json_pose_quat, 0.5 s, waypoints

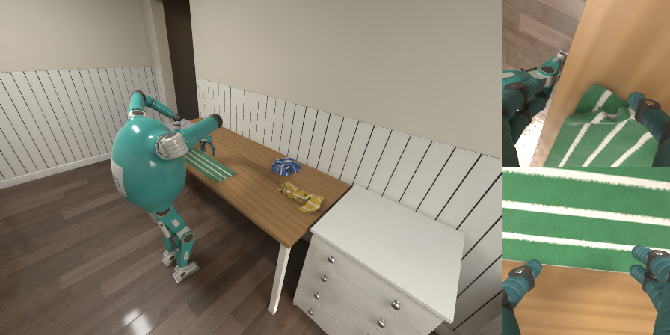R 439 115 889, 0 -1 -100, -16 99 -1, 97, tips 0 -58 146, 12 57 147, -12 56 147. L 318 397 872, -23 -13 -96, 90 34 -26, 91, tips 0 55 146, 12 -54 147, -12 -53 147. Base. Camera -386 -1138 1666, 62 59 -52, 71 -71 5
{"right": {"position": [0.439, 0.115, 0.889], "rotation": [0.001, -0.079, 0.997, -0.005], "gripper": 0.097, "thumb": [0.000, -0.058, 0.146], "index": [0.012, 0.057, 0.147], "middle": [-0.012, 0.056, 0.147]}, "left": {"position": [0.318, 0.397, 0.872], "rotation": [0.058, -0.561, -0.817, 0.119], "gripper": 0.091, "thumb": [0.000, 0.055, 0.146], "index": [0.012, -0.054, 0.147], "middle": [-0.012, -0.053, 0.147]}, "base": [0.000, 0.000, 0.000]}

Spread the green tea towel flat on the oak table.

{"right": {"position": [0.441, 0.168, 0.866], "rotation": [0.003, -0.088, 0.996, -0.003], "gripper": 0.100, "thumb": [0.000, -0.059, 0.146], "index": [0.012, 0.058, 0.147], "middle": [-0.012, 0.057, 0.147]}, "left": {"position": [0.288, 0.389, 0.865], "rotation": [0.061, -0.635, -0.766, 0.079], "gripper": 0.101, "thumb": [0.000, 0.060, 0.146], "index": [0.012, -0.059, 0.147], "middle": [-0.012, -0.059, 0.147]}}
